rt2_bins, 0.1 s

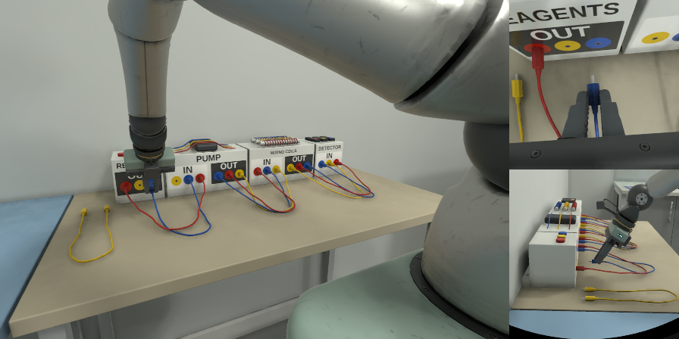R 681 270 840, 50 -1 -86, -2 -100 0, 12. Camera -57 323 1072, 87 -42 -25, -44 -90 1

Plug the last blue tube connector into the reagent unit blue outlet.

0 137 125 128 128 128 128 255
